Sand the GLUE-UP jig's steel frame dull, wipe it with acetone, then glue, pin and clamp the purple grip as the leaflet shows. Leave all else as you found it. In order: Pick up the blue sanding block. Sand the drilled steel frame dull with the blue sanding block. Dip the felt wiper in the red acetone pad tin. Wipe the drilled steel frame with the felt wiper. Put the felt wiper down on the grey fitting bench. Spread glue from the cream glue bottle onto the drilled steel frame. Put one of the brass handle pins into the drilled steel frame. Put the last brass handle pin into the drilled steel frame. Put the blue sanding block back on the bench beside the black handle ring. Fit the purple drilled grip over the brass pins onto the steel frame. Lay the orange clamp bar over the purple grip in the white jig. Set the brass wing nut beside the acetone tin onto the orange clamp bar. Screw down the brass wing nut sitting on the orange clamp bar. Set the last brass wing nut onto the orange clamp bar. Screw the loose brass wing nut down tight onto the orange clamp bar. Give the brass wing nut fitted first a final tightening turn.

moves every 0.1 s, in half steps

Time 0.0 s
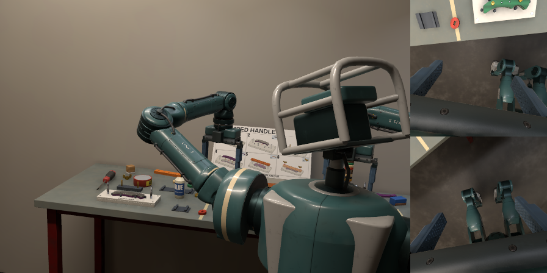C513 R606593525500600499587500451110e664550478 L519596579500600501587501451110e470554523

hold
R500496500 L500496500
R500486500e500486500 L500486500e500486500
R500472500e500470500 L500472500e500470500
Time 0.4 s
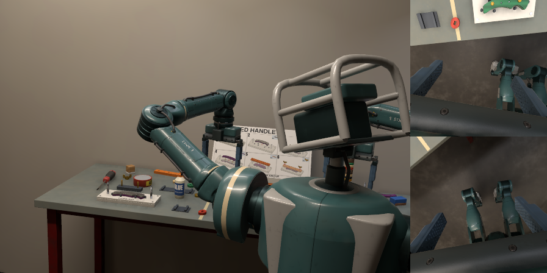C513 R606591525500600499587500451110e664548478 L520593579500600501587501451110e470553523

R500460500e500460500 L500460500e500460500
R500452500e498458500 L500452500e502456500
R500450500e498456500 L500450500e502456500
R500456500e500458500 L500456500e500456500
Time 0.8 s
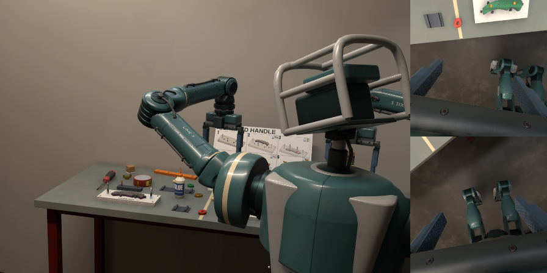C513 R606580525500600499587500451110e664539478 L520583579500600501587501451110e470543523

R500458500e500458500 L500458500e500456500
R500458500e500458500 L500458500e500458500
R500456500e500458500 L500458500e500458500
R500460500e500458500 L500460500e500460500
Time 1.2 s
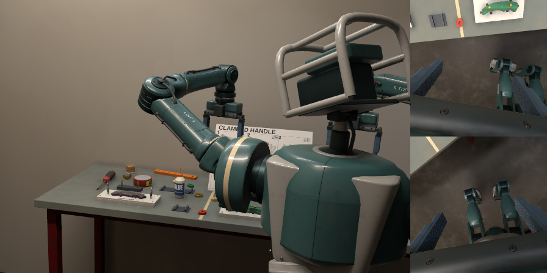C513 R606571525500600499587500451110e664530478 L520573579500600501587501451110e470534523

R500462500e500458500 L500460500e500460500
R500462500e500460500 L500462500e500460500
R500460500e500460500 L500462500e500460500
R500464500e500462500 L500464500e498462500
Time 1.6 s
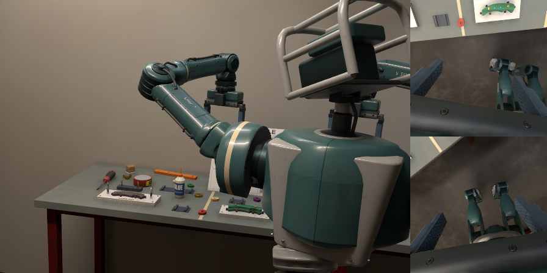C513 R606562525500600499587500451110e664520478 L520564579500600501587501451110e470525523

R500474500e502466502 L500474500e496468502
R500488500e502482502 L500488500e496482502
hold
hold
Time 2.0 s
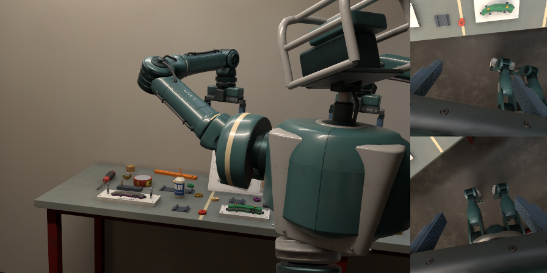C513 R606560525500600499587500451110e664516478 L519562579500600501587501451110e470520524

hold
hold
R502498502512502493500
R504498506523506485500
R504498508527508482500
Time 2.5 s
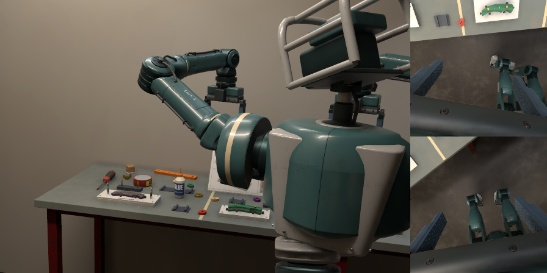C513 R607560525505600508586500449110e664514476 L520562579500600501587501451110e470520524

R506498506527506482500
R506498506529506482500
R506496506529508482500
R504496506527508482500e481470481
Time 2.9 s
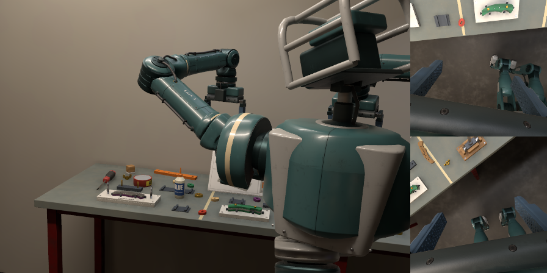C513 R608559527519595526583499445110e661508473 L520562579500600501587501451110e470520524

R504496506527506484500
R504494506527506484500
R504494504525506483500
R502498502515504489500
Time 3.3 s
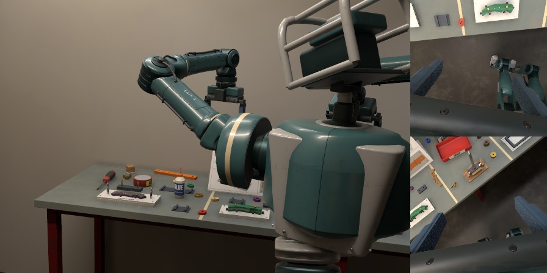C513 R609558528533584543580500440110e657503469 L520562579500600501587501451110e470520523

R500500502
R500500502502500500500
hold
hold
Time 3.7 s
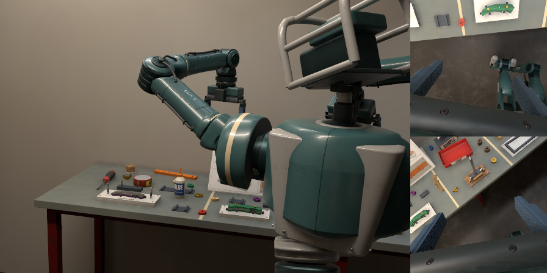C513 R609558528536581547579501439110e656502469 L520562579500600501587501451110e470520523

hold
B505502505
B513506514
B523510524
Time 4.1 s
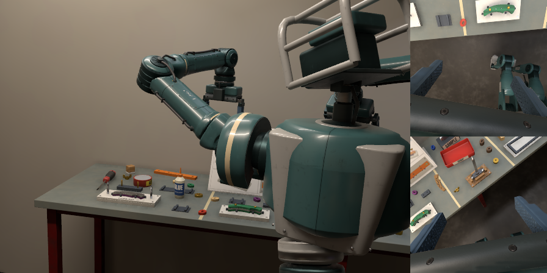C513 R608558531535581548581501441110e656502474 L517562580500600501588501453110e469520524

B532515534
B540519542
R500500502 B545522548
B550524555
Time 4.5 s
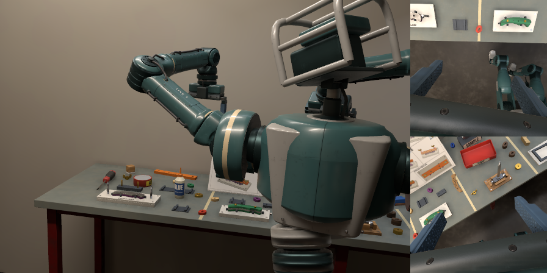C513 R598558554528581552587501451110e653502503 L502562591500600501593501464110e460521530

B555527560
B558529562
B559530564
B558529564
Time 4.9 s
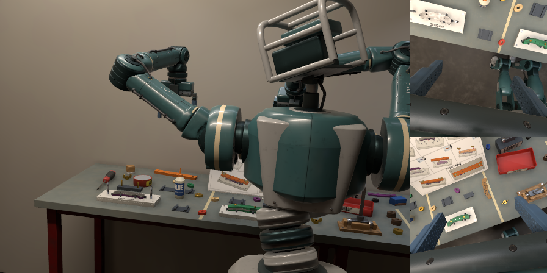C513 R577558587518581556595500469110e641502546 L475562605500600501598501483110e447521536

B557528563
B554527558
B549524553
B544522549
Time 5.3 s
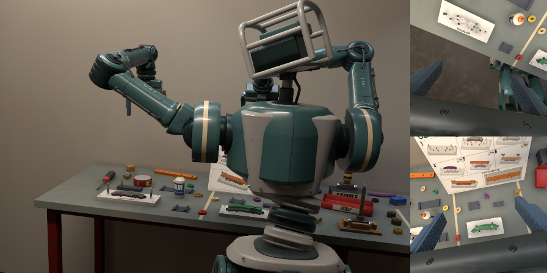C513 R551558613507581558599500487110e621502585 L448562612500600501600500501110e433521539

B538518541
B531514532
B522510523
B512506514
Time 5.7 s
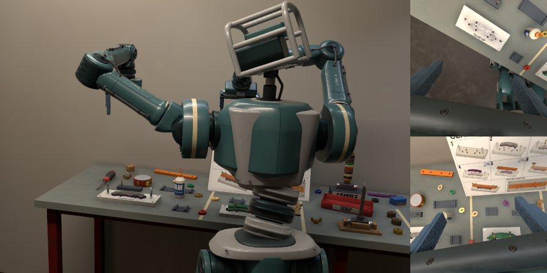C513 R534558626501581559600500497110e607502606 L432562615500600500599500511110e424521540

hold
hold
hold
hold
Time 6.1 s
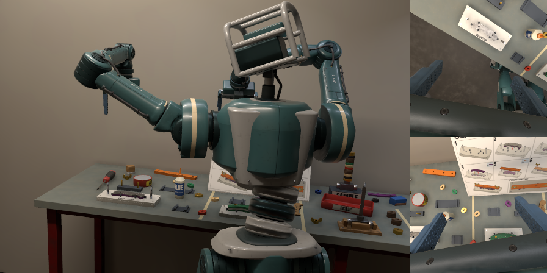C513 R533558626501581559600501498110e606502607 L431562614499600500599501512110e424520540

hold
hold
hold
R548498507496510502460
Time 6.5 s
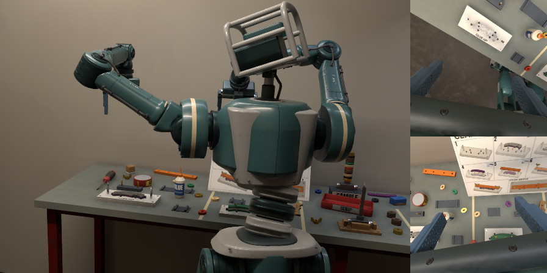C513 R534558627501581559600501497110e606502607 L431562614499600500599501512110e424520540

R597498512492518504460
R621498515490522503460
R627498516488524503464e613522485
R625496516488524503500e612528475
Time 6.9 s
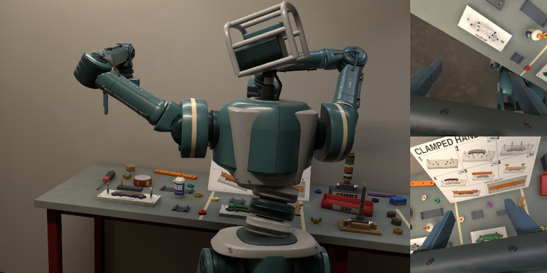C513 R561557630508586551598503480075e628506606 L431562614499600500599501512110e424520540

R627496516488526503500e608538470
R627496516488526501500e602544466
R625496516488524501500e594550462
R627496516488526503500e589556457
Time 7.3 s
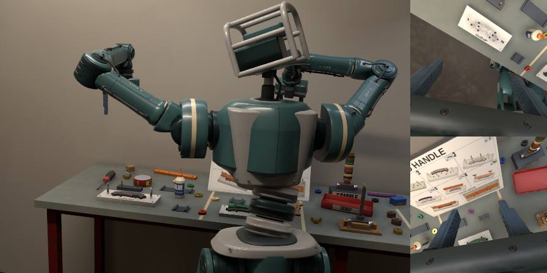C513 R585557633513590542593503464061e652516598 L431562614499600500599501512110e424521540

R625496514488526503500e579556457
R627502514490526501500e571560456
R625510516490524503500e559562455
R623520515490526505500
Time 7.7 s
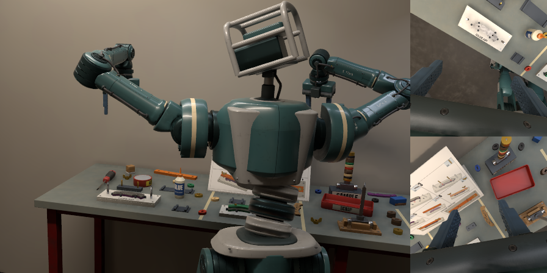C513 R613557636517593531585502447061e668530588 L431562614499600500599501512110e423520540

R621530515490526505500
R617542515490526505500
R613552515492526508500
R609560515494526508500
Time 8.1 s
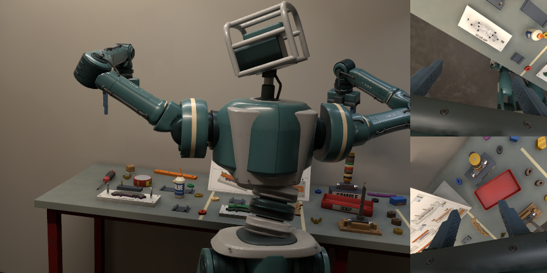C513 R642568639516597520571503430061e677545578 L431562614499600500599501512110e424520540

R607564514494524508500
R605566514494524508500
R603566514494524508500
R605568514493524510500
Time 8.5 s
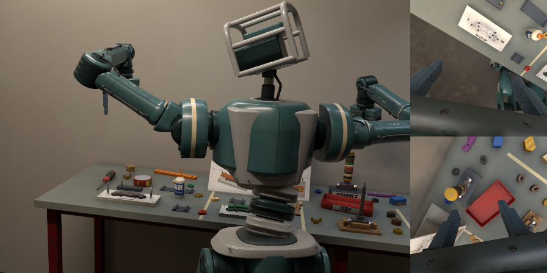C513 R664583642512599512557503418061e680556570 L431562614499600500599501512110e424520540

R605566516493524510500
R607566516494526508500
R605566514494524508500
R603566514494524508500
